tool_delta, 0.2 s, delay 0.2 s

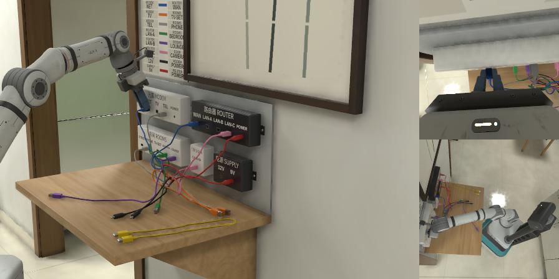R -209 348 1940, 35 90 24, 57 0 -82, 14. Base. Camera 564, 0 23 97, 100 0 0

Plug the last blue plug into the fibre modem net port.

R500501500500500501515 B500500500
